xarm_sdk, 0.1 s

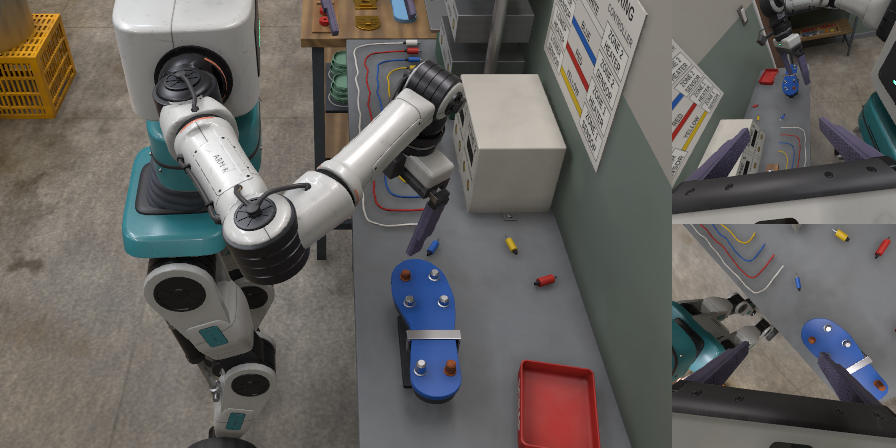R 333 -303 184, -17 14 -97, 54 -81 -21, 128. L 348 35 342, 18 -73 -66, -98 -14 -11, 128. Base. Camera 185 -1132 956, 6 73 -69, 100 -8 0
right.set_servo_cartesian([333.0, -303.1, 183.7, -167.6, 3.6, 34.7])
right.set_gripper_position(850)
left.set_servo_cartesian([347.8, 34.8, 342.0, -170.1, -48.2, -89.4])
left.set_gripper_position(850)
base.move(0.0, 0.0, 0.0)

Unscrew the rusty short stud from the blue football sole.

right.set_servo_cartesian([348.5, -320.7, 184.9, -173.8, 2.0, 30.4])
left.set_servo_cartesian([347.7, 35.0, 341.9, -170.1, -48.2, -89.4])
